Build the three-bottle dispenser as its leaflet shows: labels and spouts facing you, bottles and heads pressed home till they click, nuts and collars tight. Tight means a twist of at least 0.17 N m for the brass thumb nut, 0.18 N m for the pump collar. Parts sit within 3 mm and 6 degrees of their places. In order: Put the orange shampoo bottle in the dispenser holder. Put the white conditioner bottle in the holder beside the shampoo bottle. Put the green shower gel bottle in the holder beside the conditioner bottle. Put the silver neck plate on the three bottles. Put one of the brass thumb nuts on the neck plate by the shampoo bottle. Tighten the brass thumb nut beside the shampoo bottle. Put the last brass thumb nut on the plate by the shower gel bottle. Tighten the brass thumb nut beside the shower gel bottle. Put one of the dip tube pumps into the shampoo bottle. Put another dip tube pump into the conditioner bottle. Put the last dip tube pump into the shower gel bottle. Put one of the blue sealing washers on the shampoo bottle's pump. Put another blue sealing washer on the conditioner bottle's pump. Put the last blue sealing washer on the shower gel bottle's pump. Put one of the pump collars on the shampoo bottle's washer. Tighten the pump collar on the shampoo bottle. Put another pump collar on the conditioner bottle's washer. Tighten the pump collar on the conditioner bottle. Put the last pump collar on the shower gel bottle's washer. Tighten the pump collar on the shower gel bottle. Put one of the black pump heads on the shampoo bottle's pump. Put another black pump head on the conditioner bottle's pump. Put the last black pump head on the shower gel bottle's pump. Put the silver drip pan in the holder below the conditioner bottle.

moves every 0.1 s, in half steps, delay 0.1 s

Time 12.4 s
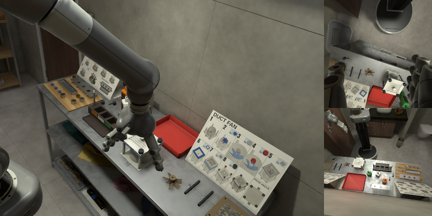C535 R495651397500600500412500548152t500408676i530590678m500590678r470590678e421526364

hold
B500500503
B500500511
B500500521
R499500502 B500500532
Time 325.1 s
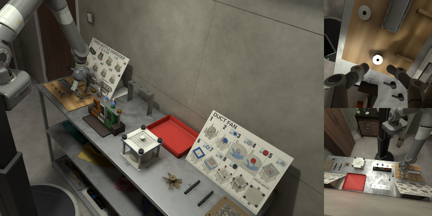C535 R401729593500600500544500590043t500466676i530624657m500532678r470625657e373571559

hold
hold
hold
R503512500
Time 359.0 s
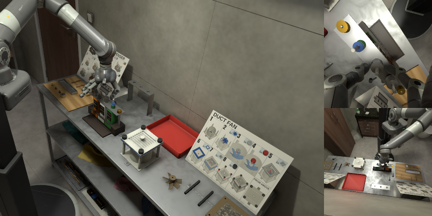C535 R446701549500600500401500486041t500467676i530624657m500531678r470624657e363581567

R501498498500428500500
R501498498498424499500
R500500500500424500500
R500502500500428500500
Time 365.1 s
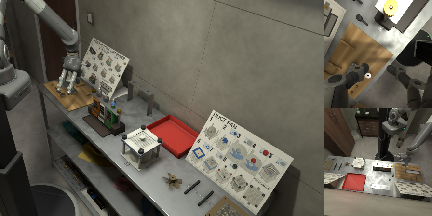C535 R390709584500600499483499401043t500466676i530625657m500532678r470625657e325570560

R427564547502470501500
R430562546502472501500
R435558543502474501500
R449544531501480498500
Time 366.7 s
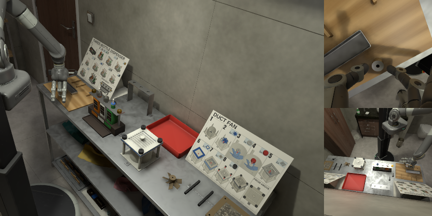C535 R368736599500600500514500401043t500466676i530625657m500532678r470625657e318588567

R500510500
hold
hold
Rt500504500m500497500
Rt500505500m500490500
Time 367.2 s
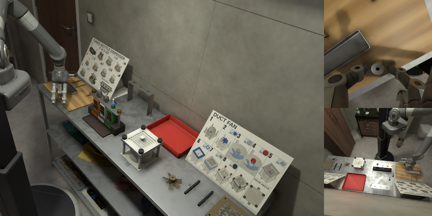C535 R368738599500600500514500401040t500467676i530625657m500530678r470625657e319589568

Rt500505500m500494500
Rt500505500m500495500
Rt500505500m500496500
Rt500505500
Rt500505499i500499501m500492498r500498502
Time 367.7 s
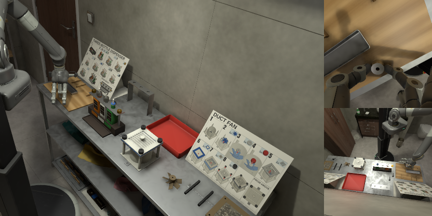C535 R368738599500600500514500401028t500473676i530625657m500524679r470625657e319589568

Rt500510496i500496504m500484494r500494505
Rt500513495i500492507m500478491r500493506
R500494500t500512495i500491507m500481492r500492506
R500484500t500513495i500492506m500479492r500492506
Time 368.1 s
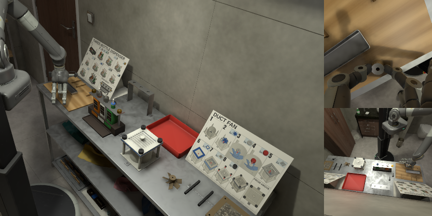C535 R368738599500600500514500401025t500474675i530618663m500523678r470618662e319589568

R500472500t500514496i500492506m500478492r500492506
R500466500t500515495i500492505m500477491r500492505
R500466500i500492505m500476491r500492505
R501472498i500493504r500492505
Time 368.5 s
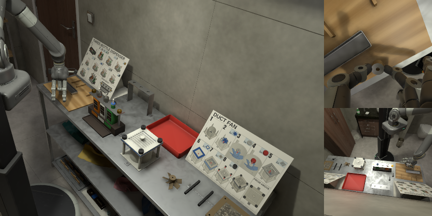C535 R368731599500600500514500401025t500474675i530608670m500523678r470608669e318584565

R500482500i500492504r500492505
R500494500i500493504m500477491r500492505
Ri500493503r500492504
Ri500494503
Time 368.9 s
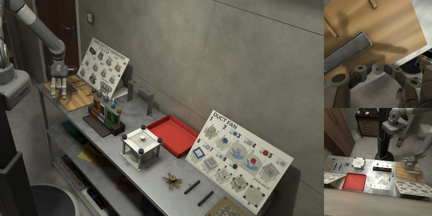C535 R368729599500600500514500401025t500474675i530598675m500523678r470598675e317582564

R501500498500498500500
R511488493500488500500t500514495i500497501r500498501
R521476486500474500500
R537460476500458500500
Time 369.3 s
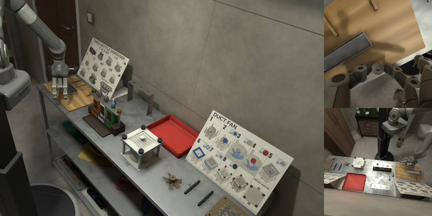C535 R372725597500600500528500404025t500474675i530594676m500522678r470595676e320579564

R546450468500444500500
R553442463500438500500
R554440461499434502500
R557440461499432502500
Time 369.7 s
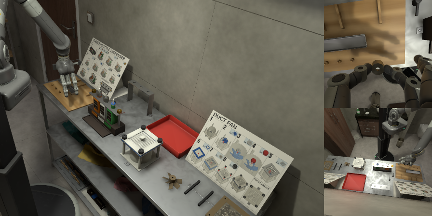C535 R382714590500600501565500424025t500474675i530594676m500522678r470595676e333564558

R557440461500434500500
R557438461498434499500
R556438463498432499500
R557442461499434502500
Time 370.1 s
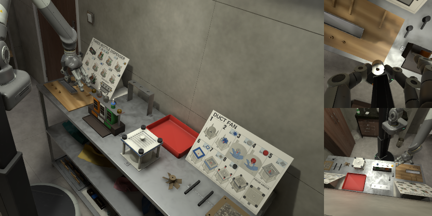C535 R394700581500600501594500467025t500474675i530594676m500522678r470595676e346551548

R560444461499434502500
R561450459498434499500
R559456458498434499500
R559464458498432499500
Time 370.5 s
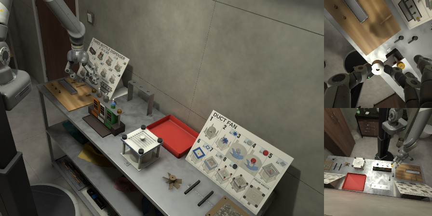C535 R409688571500600501597500524025t500474675i530594676m500522678r470595676e357542536

R565470457500432500500
R566478456499434502500
R567484454497434500500
R569494453498434499500
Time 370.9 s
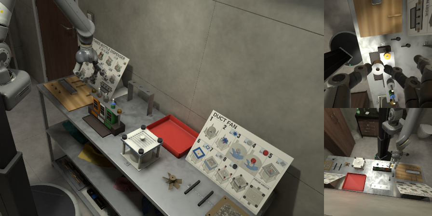C535 R422684562500600500576500565025t500474675i530594676m500522678r470595676e368539528

R570500454500434500500
R573506451500434500500
R575512448501434498500
R574514449501432498500e557514479
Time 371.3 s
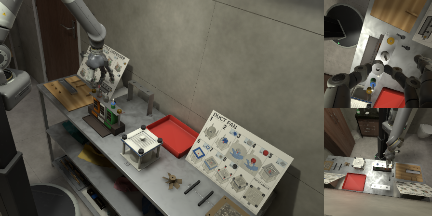C535 R438685551500600501535500594025t500474675i530594676m500522678r470595676e381540522

R574514449498432499500
R570514454500438497500
R563512456501444498500
R550508463501454498500
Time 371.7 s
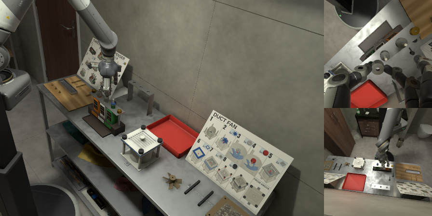C535 R453688541500600501487499599025t500474675i530594676m500522678r470595676e393544516

R534506476500468500500
R517504488500484500500
hold
R498500499500500497500
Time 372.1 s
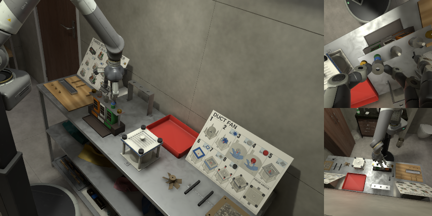C535 R458689537500600501472499596025t500474675i530594676m500522678r470595676e397545514

hold
R499500502500500500500
R502500501
hold
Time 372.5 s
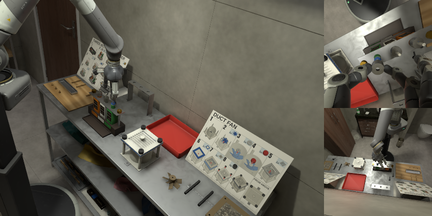C535 R458689537500600501471499596025t500474675i530594676m500522678r470595676e397545514

hold
R499502502
R499504502
R500504500500498500500
R500506500
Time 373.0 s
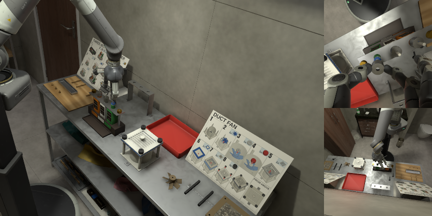C535 R458690537500600501471499596025t500474675i530594676m500522678r470595676e398545514

R500508500
R500510500
R500510500
R500510500
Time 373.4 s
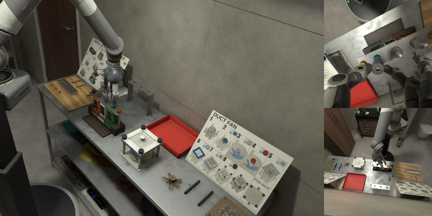C535 R458692537500600501471499596025t500474675i530594676m500522678r470595676e399547515

R500510500
R500510500
R500510500
R501508498
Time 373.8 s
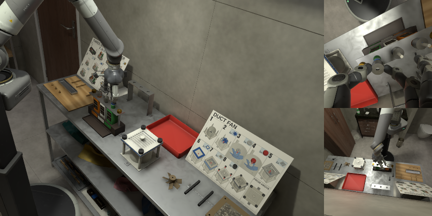C535 R458694538500600501471499596025t500474675i530594676m500522678r470595676e400548515

R501506498
R500506500
R498508499
R498510499
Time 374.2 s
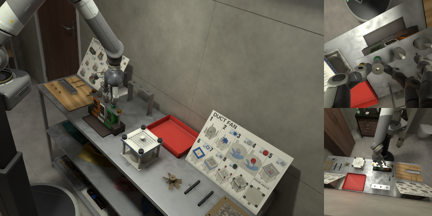C535 R458695537500600501471499596025t500474675i530594676m500522678r470595676e401549516

R497512500
R499512502
R500510500
R500510500
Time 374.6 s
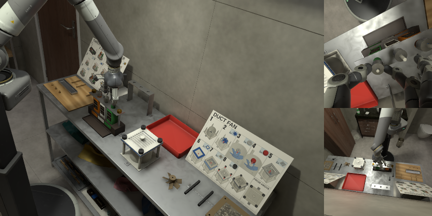C535 R458698537500600501471499596025t500474675i530594676m500522678r470595676e402550516

R500510500
R500510500
R500508500
R500506500
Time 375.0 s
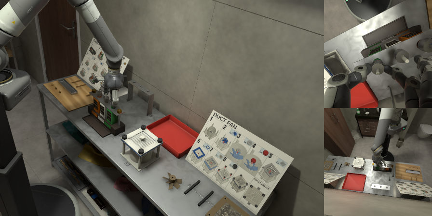C535 R458700537500600501471499596025t500474675i530594676m500522678r470595676e403551517

hold
hold
R500502500500528500500t500513496m500478492
R500500500499558502500t500512496m500480493
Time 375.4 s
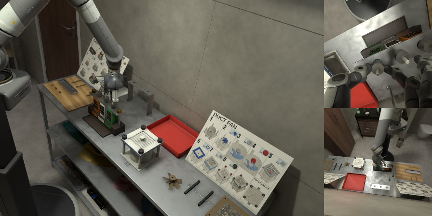C535 R458700537500600501474499596025t500474675i530594676m500522678r470595676e403551517

R499500502499580502500t500511497m500481494
R499498502500596500500m500483494
R500498500498602499500t500510497
R499500502499604502500t500510497m500485495e474514548
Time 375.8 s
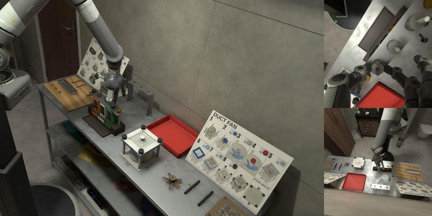C535 R458700537500600501538499593026t500474676i530594676m500522678r470595676e399553525

R499500502500604500500t500509497m500486495
R500500500500602500500t500508498m500487496
R500500500500602500500m500488496
R499500502500604500500
